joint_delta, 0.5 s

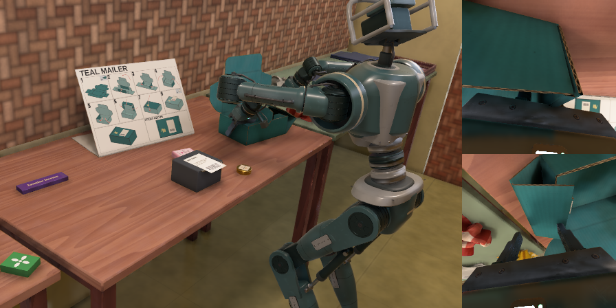R joints 79 46 -81 117 -122 79 -106, 501 -145 108, 51 10 -86, 0 99 12, 71. L joints 89 33 -107 106 -126 73 -100, 518 133 25, 48 10 -87, 1 99 12, 24. Torso joints 327. Base. Camera -647 1456 723, 60 -69 -41, -72 -69 10

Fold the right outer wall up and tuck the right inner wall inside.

R385621545483577205385510 L480505480511446488535500 T499 B500500500
